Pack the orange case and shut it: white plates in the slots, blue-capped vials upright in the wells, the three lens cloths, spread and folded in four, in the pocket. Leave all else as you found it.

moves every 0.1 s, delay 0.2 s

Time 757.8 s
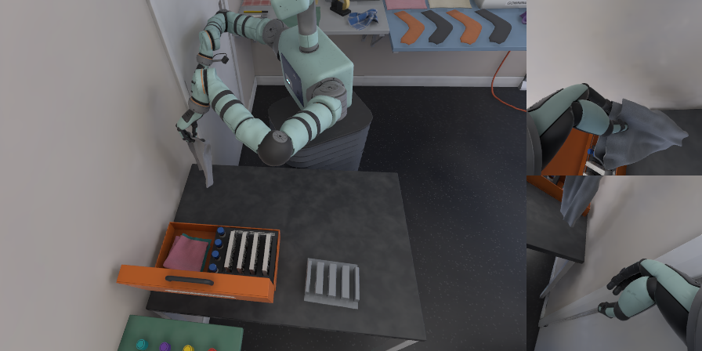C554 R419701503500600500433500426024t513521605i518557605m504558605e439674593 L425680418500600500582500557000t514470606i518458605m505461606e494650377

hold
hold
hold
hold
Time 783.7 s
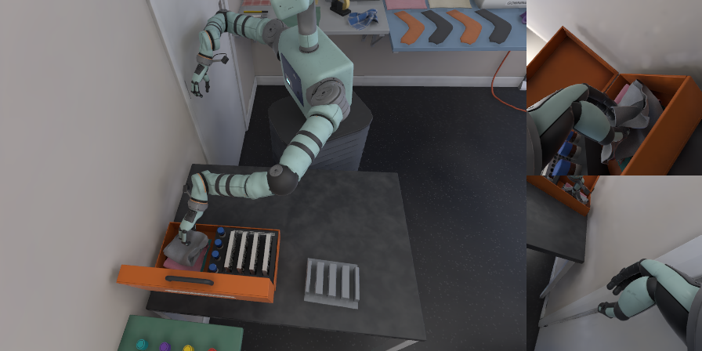C554 R419701503500600500433500426024t513521605i518557605m504558605e439674593 L415741359489596475538527588023t513478604i518443605m503443605e498680373

L501494504509500497500
L500492505510499496500
L500489504510499496500
L500486503508498497500
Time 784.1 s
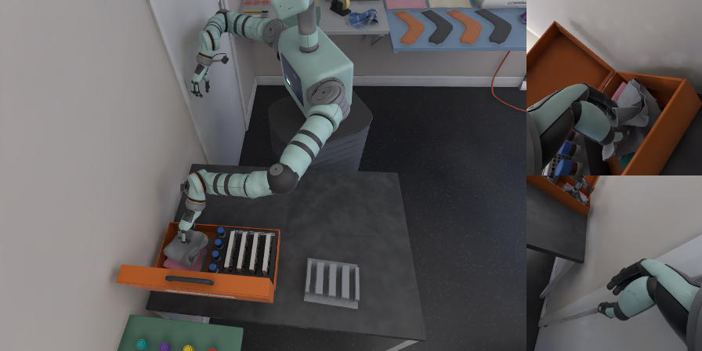C554 R419701503500600500433500426024t513521605i518557605m504558605e439674593 L415740360494599487539515591023t513478604i518443605m503443605e497678373

L501485502505497498500
L501484501504497498500
L501483500503497499500e497490501
L501484498502497499500
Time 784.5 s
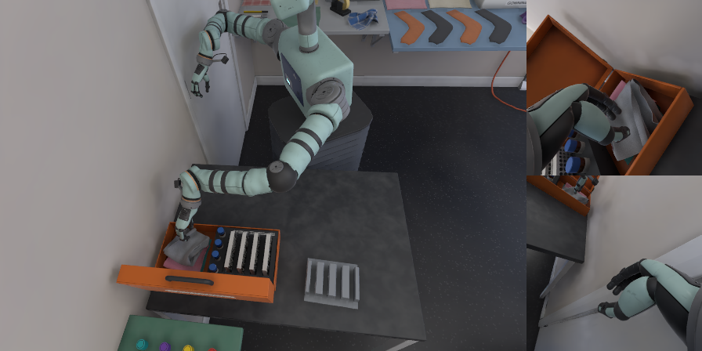C554 R419701503500600500433500426024t513521605i518557605m504558605e439674593 L415735362499600497536503593023t513478604i518443605m503443605e497675373

L501484495502497499500
L502485492502496500500
L502486491501496500500
L502487491501497500500
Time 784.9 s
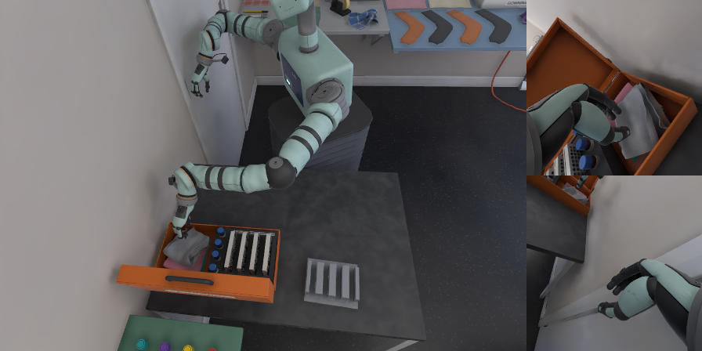C554 R419701503500600500433500426024t513521605i518557605m504558605e439674593 L415728360500600501532499595023t513478604i518443605m503443605e496671372

L502487491501497500500
L502487490501496500500
L501487491501496499500
L501486491501497499500
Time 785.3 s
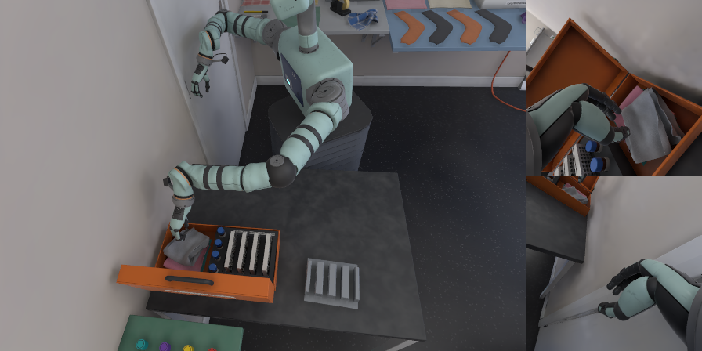C554 R419701503500600500433500426024t513521605i518557605m504558605e439674593 L415723356500600503526497596023t513478604i518443605m503443605e496669372

L502487491501497500500
L502488492501497500500
L502489493500497500500
L502491495500498500500
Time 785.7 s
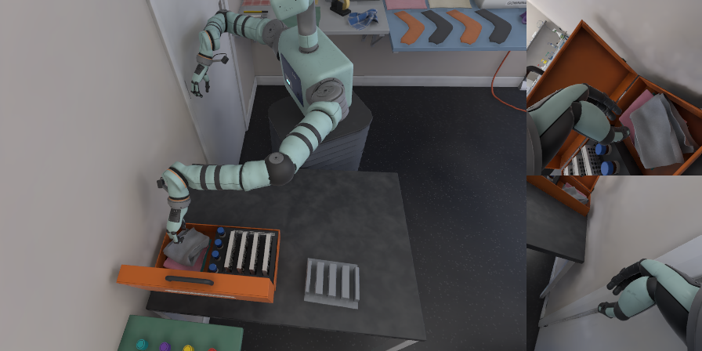C554 R419701503500600500433500426024t513521605i518557605m504558605e439674593 L415718352501600505521495598023t513478604i518443605m503443605e495667373

L502494497500498500500
L501496499
hold
hold
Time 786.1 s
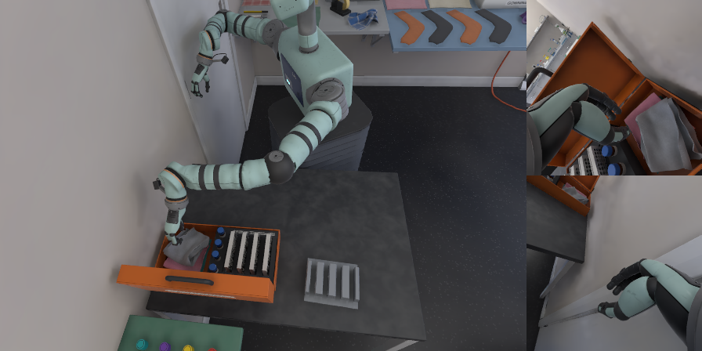C554 R419701503500600500433500426024t513521605i518557605m504558605e439674593 L415715350501600505518495598023t513478604i518443605m503443605e495666373

hold
L502502502500501500500t500496500i500505500m500505500
L503505503500503500500
L504508505499504500500t500496500i500506500m500505500
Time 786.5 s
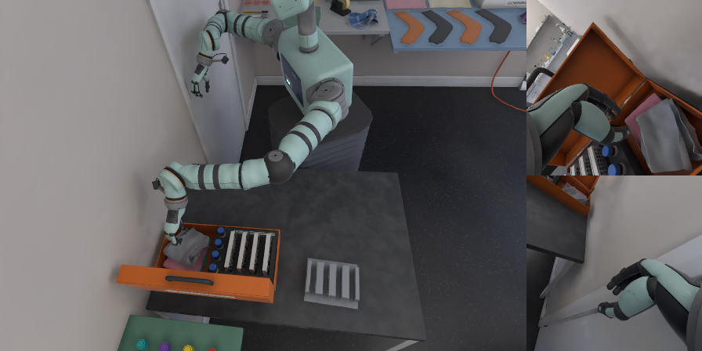C554 R419701503500600500433500426024t513521605i518557605m504558605e439674593 L415715350501600505518495598023t513478604i518443605m503443605e495666373

L504510507499504501500t500496500i500506500m500505500
L504512508499505501500i500506500m500505500
L505512507499505500500t500496500m500504500
L504512507499505500500t499496500
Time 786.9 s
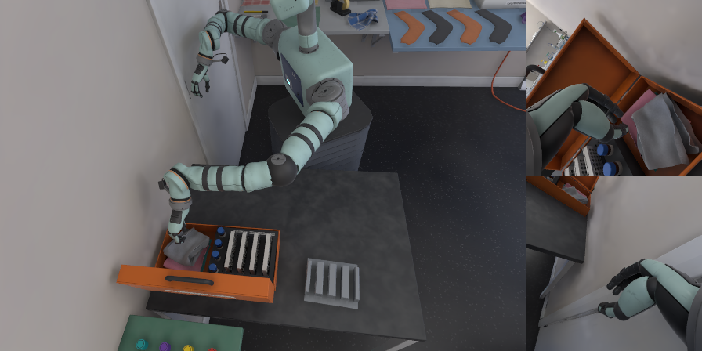C554 R419701503500600500433500426024t513521605i518557605m504558605e439674593 L417721352501600504525496597009t513473604i518451606m503451605e498668371

L504512507500505500500t499496500
L504512507500504501500t500496499i500503499m500502500
L504511508499504501500t500499500i500500499m500501500
L505512507499505500500i500499500
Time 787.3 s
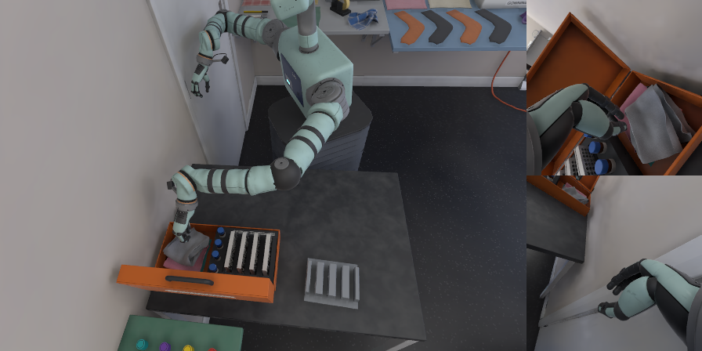C554 R419701503500600500433500426024t513521605i518557605m504558605e439674593 L418727355500600503532498595003t513468604i518454605m503453605e500671370

L504511507499505500500m500499500
L504510506499504500500
L504509505499504501500
L503506505500503501500
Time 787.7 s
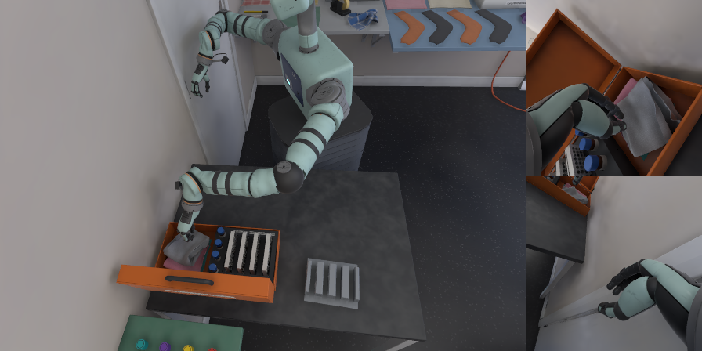C554 R419701503500600500433500426024t513521605i518557605m504558605e439674593 L419732358501600500538499592003t513469604i518453605m503453605e502673369

L502504503500502500500
hold
L501499501
hold
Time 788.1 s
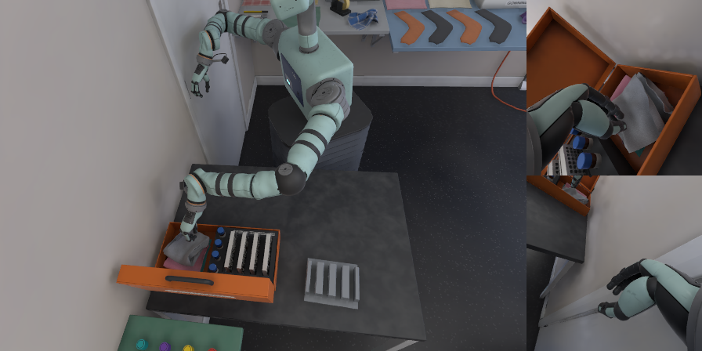C554 R419701503500600500433500426024t513521605i518557605m504558605e439674593 L420735359500600500542500591003t513469604i518453605m503453605e503674369

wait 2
L501500501501500500500
L501502502502500499500
L500503502502500499500
L500503502502500499500
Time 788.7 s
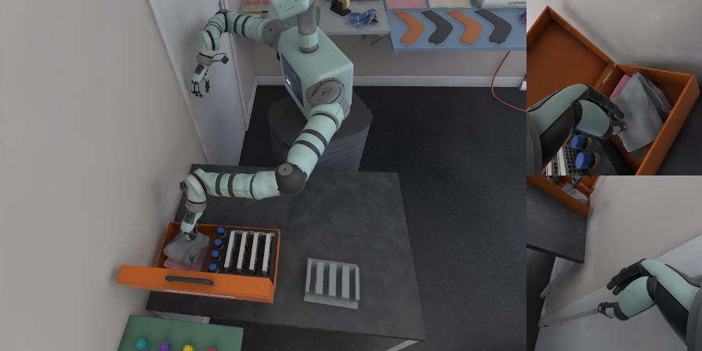C554 R419701503500600500433500426024t513521605i518557605m504558605e439674593 L420736360501600502542498591003t513469604i518453605m503453605e502674369

L501503502502500499500
L501503503502500499500
L500504503502500499500e495500503
L500504503503500499500
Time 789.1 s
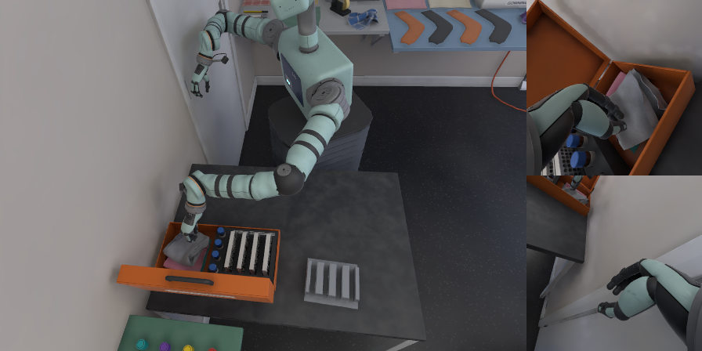C554 R419701503500600500433500426024t513521605i518557605m504558605e439674593 L420738360502600505541495591003t513469604i518453605m503453605e502676370

L500503502
L500503502502500499500
L500503502503500499500
L500503502
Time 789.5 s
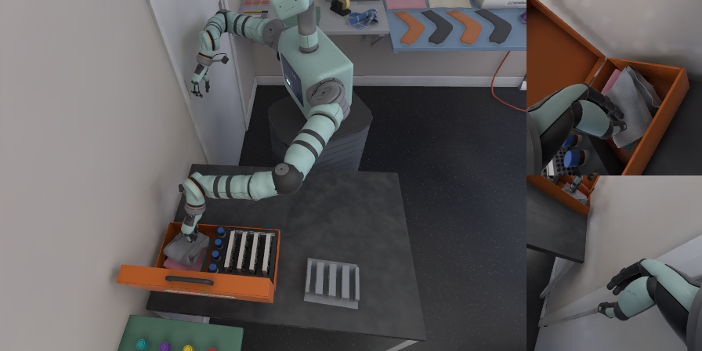C554 R419701503500600500433500426024t513521605i518557605m504558605e439674593 L419740362504600508541491591003t513469604i518453605m503453605e500676370

L500504502501500500500
L499504503502500499500
L499503503
L499503502501500500500
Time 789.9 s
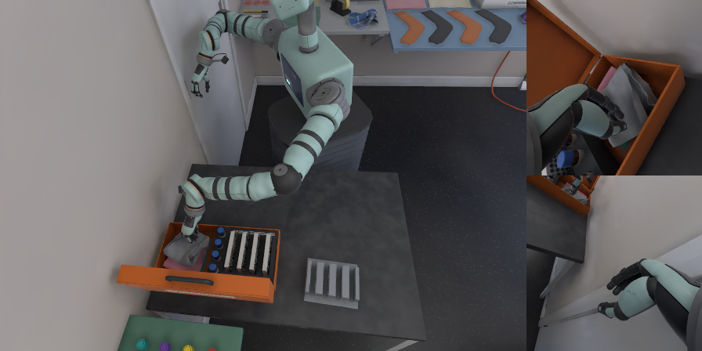C554 R419701503500600500433500426024t513521605i518557605m504558605e439674593 L419743363505599512541487590003t513469604i518453605m503453605e499677371

L499503502502500500500
L499502502502500499500
L498501502
L496500502
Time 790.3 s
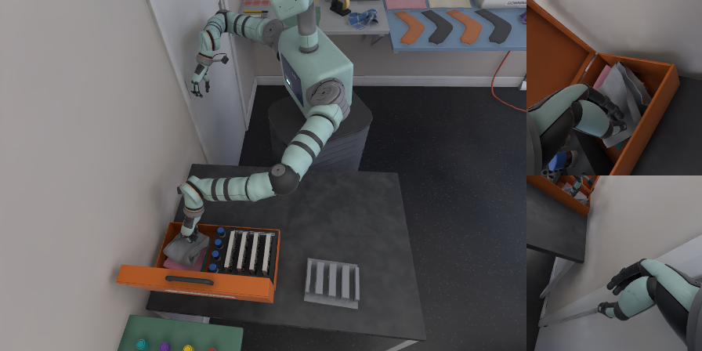C554 R419701503500600500433500426024t513521605i518557605m504558605e439674593 L418744363506599514541484590003t513469604i518453605m503453605e498678372

L495499502
L495499502
L496499502
L496498501
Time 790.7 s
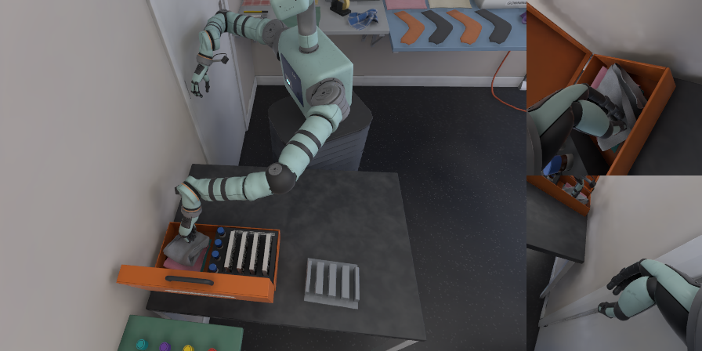C554 R419701503500600500433500426024t513521605i518557605m504558605e439674593 L415745364507599514541484590003t513469604i518453605m503453605e495679374

L496498502
L496499502
L496499502
L496499501
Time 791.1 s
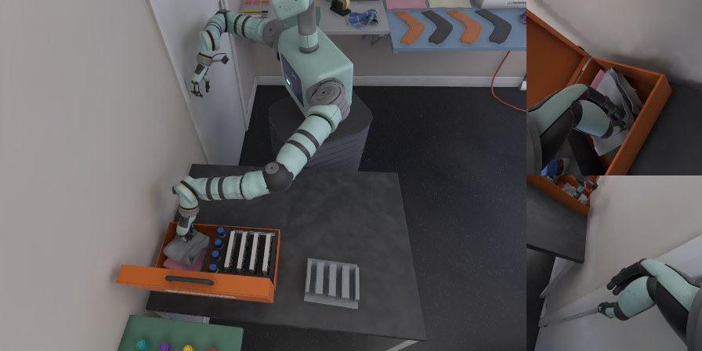C554 R419701503500600500433500426024t513521605i518557605m504558605e439674593 L413745365507599514541484590003t513469604i518453605m503453605e494680375

L495499501
L495499502
L496500501
L496500501
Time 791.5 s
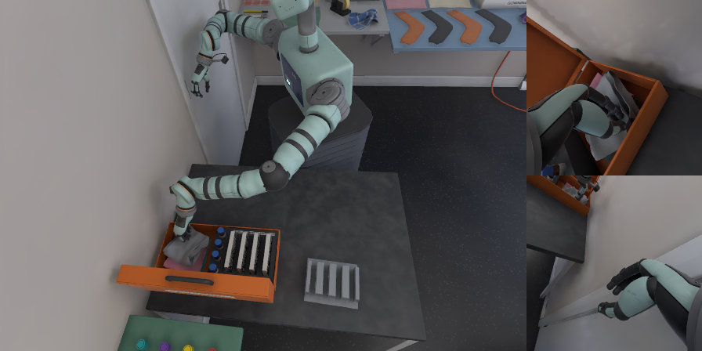C554 R419701503500600500433500426024t513521605i518557605m504558605e439674593 L411745365507599514541484590003t513469604i518453605m503453605e491681377

L496499501
L496499501
L496500502
L496500501
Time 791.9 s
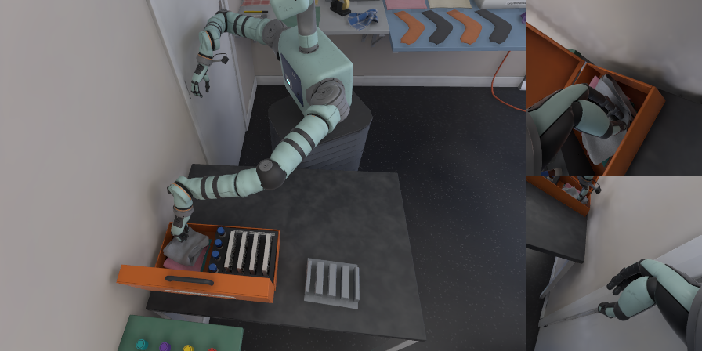C554 R419701503500600500433500426024t513521605i518557605m504558605e439674593 L408746365507599514541484590003t513469604i518453605m503453605e489681380

L497499501
L498499501
L499499501
hold
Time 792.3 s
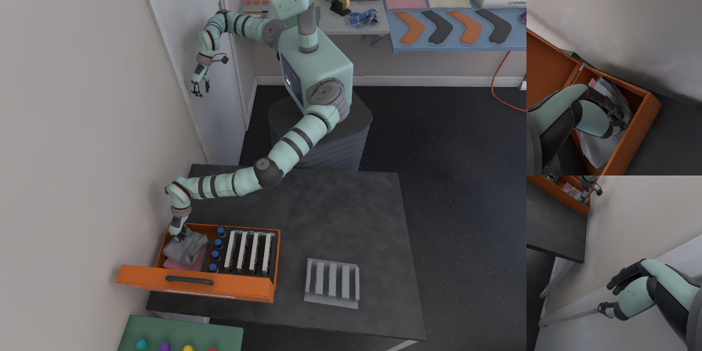C554 R419701503500600500433500426024t513521605i518557605m504558605e439674593 L406747366507599514541484590003t513469604i518453605m503453605e487682381

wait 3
L501500500
L501501499
L501502499
L501502500
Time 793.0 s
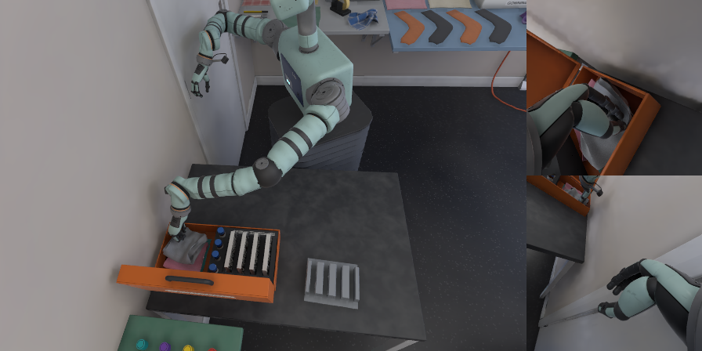C554 R419701503500600500433500426024t513521605i518557605m504558605e439674593 L406747366507599514541484590003t513469604i518453605m503453605e486683382

L502502500
L502502499
hold
hold
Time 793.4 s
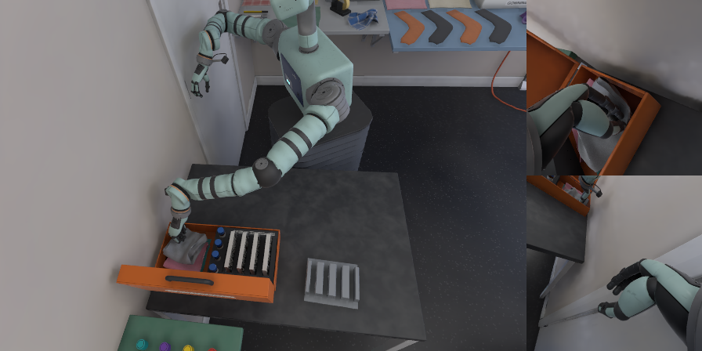C554 R419701503500600500433500426024t513521605i518557605m504558605e439674593 L406749365506599514541484590003t513469604i518453605m503453605e486683382

L501494500
L501488500
L502482500499500501500
L502477499
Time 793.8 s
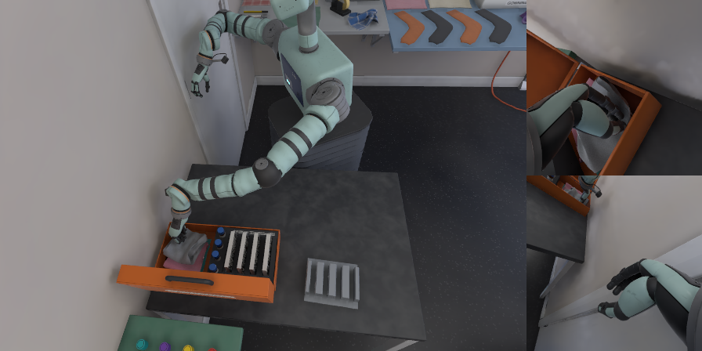C554 R419701503500600500433500426024t513521605i518557605m504558605e439674593 L406748365507599514541484590003t513469604i518453605m503453605e487682382

L503475496498498500500
L505476494498496500500
L505477492498496501500
L506478491498496501500
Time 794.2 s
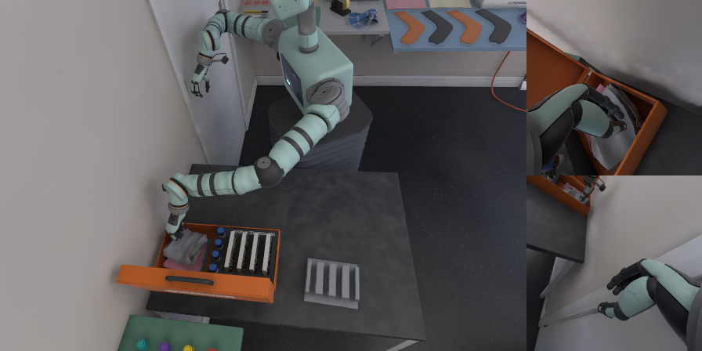C554 R419701503500600500433500426024t513521605i518557605m504558605e439674593 L406738364505599512539487591003t513469604i518453605m503453605e488678379

L507478490498495501500
L507478489498495501500
L508479489498495501500e503488497
L510480489498494500500
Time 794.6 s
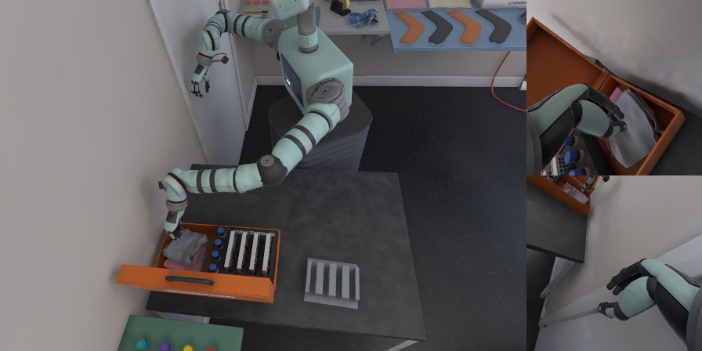C554 R419701503500600500433500426024t513521605i518557605m504558605e439674593 L409729359503600509533490594003t513469604i518453605m503453605e491673377

L511480489498494500500
L511481489499494500500
L509483489499495500500
L508485490499495500500
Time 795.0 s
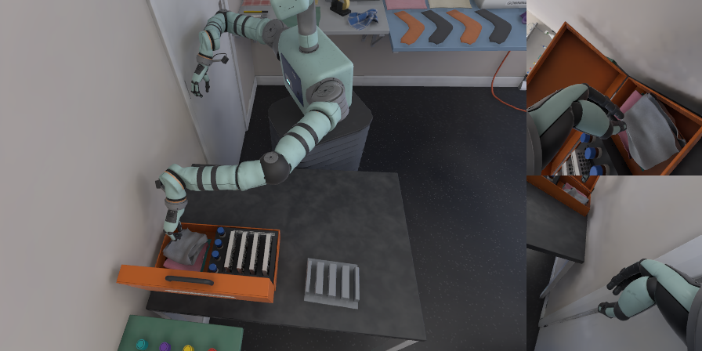C554 R419701503500600500433500426024t513521605i518557605m504558605e439674593 L412721354502600506525493597003t513469604i518453605m503453605e493668374

L507488494
L505492496499498500500
L503495498
hold
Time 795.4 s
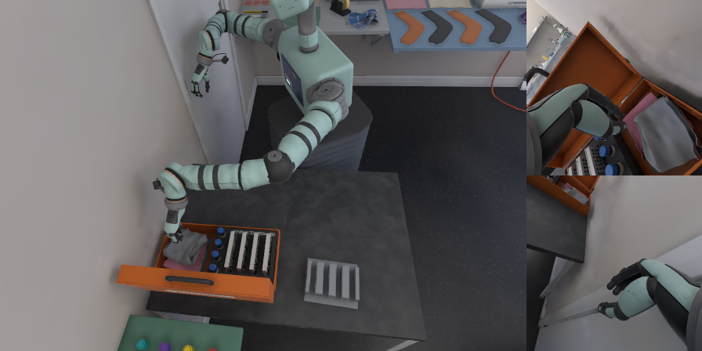C554 R419701503500600500433500426024t513521605i518557605m504558605e439674593 L415716350501600506519494598003t513469604i518453605m503453605e495666373

hold
hold
L504494498t500506500i500494500m500494500
L506488495499501501500t500511500i500488500m500488500
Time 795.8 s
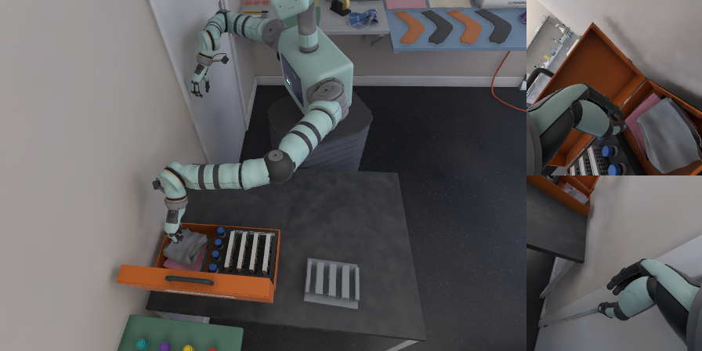C554 R419701503500600500433500426024t513521605i518557605m504558605e439674593 L415715350501600505518495598003t513469604i518453605m503453605e495666373

L508482493498502501500t500515500i500485500m500488500
L510479491498502500500t500511500m500489500
L511477490498502500500
L511477490498503501500
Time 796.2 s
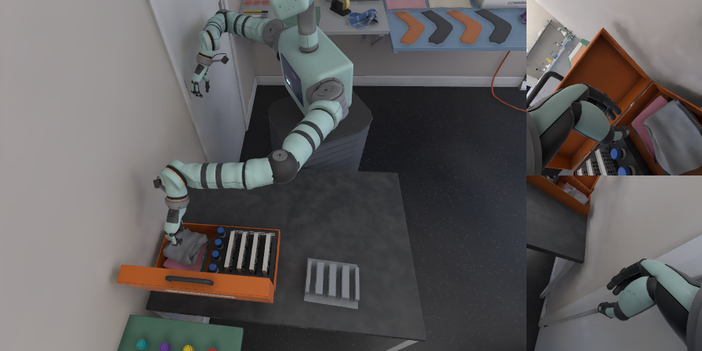C554 R419701503500600500433500426024t513521605i518557605m504558605e439674593 L418710347500600503520497598026t513480604i518441605m503442605e498664372

L510477490497503501500
L510477490497502500500
L511477489498502500500
L511478488498503501500
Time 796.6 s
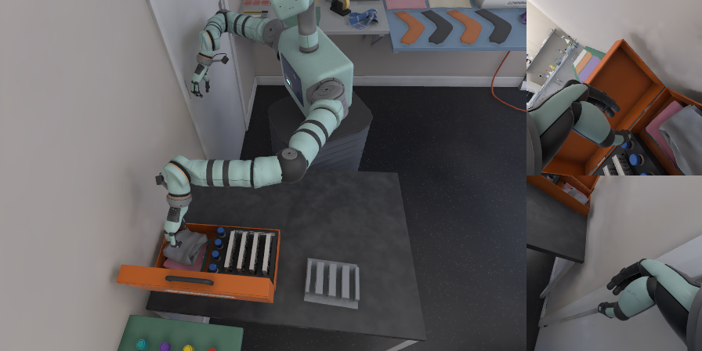C554 R419701503500600500433500426024t513521605i518557605m504558605e439674593 L422699341500600499524501597034t512484604i518437605m503437605e504659369

L512480486498503502500
L513482484498503503500
L513484483498504503500
L512484482498504503500
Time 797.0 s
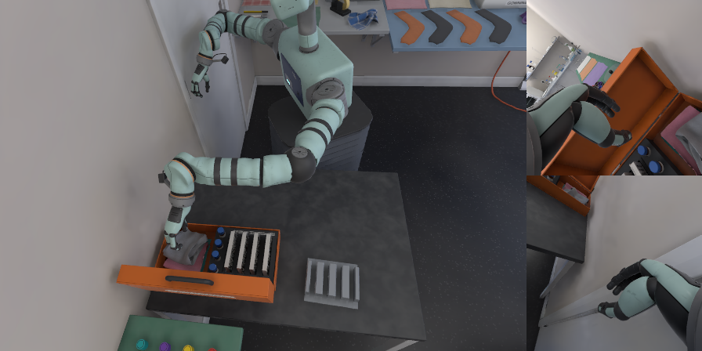C554 R419701503500600500433500426024t513521605i518557605m504558605e439674593 L427691335497600496529505596034t512484604i518437605m503437605e510656366

L512484482498503504500
L512484482498503504500
L513484482498504504500
L513485481498504504500
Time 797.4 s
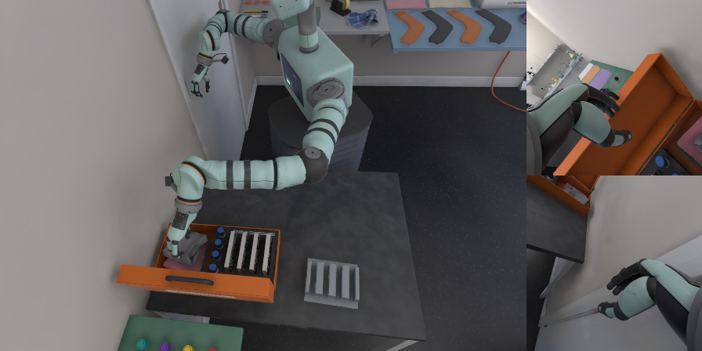C554 R419701503500600500433500426024t513521605i518557605m504558605e439674593 L432684326491599493534509594034t512484604i518437605m503437605e517654364

L511487480499503503500
L510490479499502502500
L509494478e502498501
L507499477499501501500
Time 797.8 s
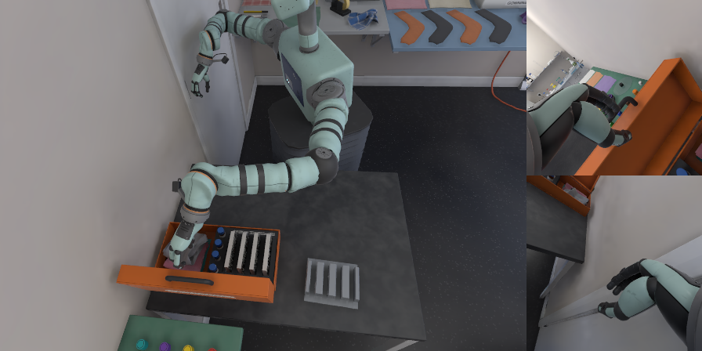C554 R419701503500600500433500426024t513521605i518557605m504558605e439674593 L436679317486599492538512592034t512484604i518437605m503437605e522654363

L504505478
L503512482
L501515489
L499516496
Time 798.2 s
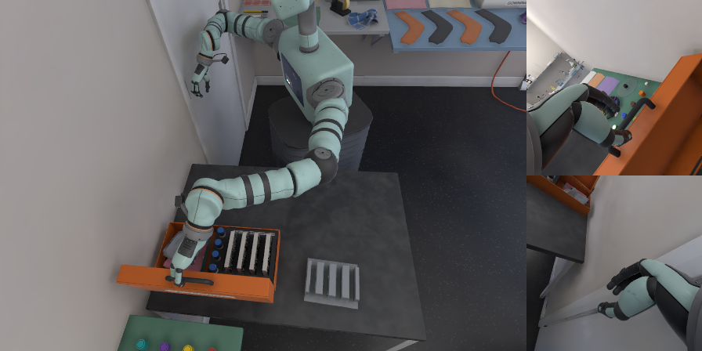C554 R419701503500600500433500426024t513521605i518557605m504558605e439674593 L438681308485599492539513591034t512484604i518437605m503437605e521654363

L499513500
L499509501
L500503501
hold
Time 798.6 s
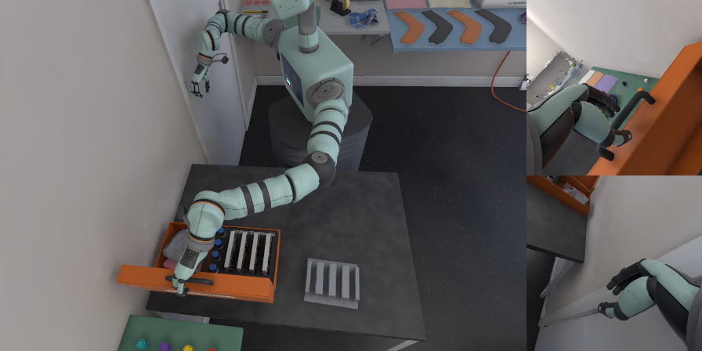C554 R419701503500600500433500426024t513521605i518557605m504558605e439674593 L437689306485599492538513591034t512484604i518437605m503437605e520658363

hold
hold
hold
L501498502
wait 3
Lt500494500i500505500m500505500
hold
Li500505500m500505500
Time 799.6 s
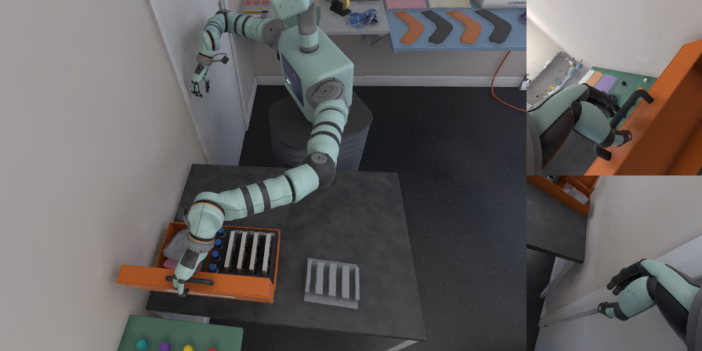C554 R419701503500600500433500426024t513521605i518557605m504558605e439674593 L437689306485599492538513591034t512484604i518437605m503437605e520658363

Lt500496500i500505500m500505500
Lt500496500i500505500m500505500
Lt500496500i500505500m500505500
Lt500496500i500506500m500505500
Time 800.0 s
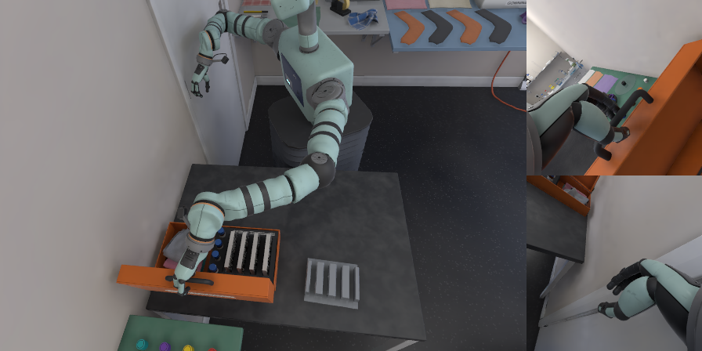C554 R419701503500600500433500426024t513521605i518557605m504558605e439674593 L437689306485599492538513591021t513477604i518444605m503444605e520658363

Lt500496500i500506500m500505500
Lt500496500i500504500m500505500
Lt500496500i500500499m500505500
Lt500496500m500505500
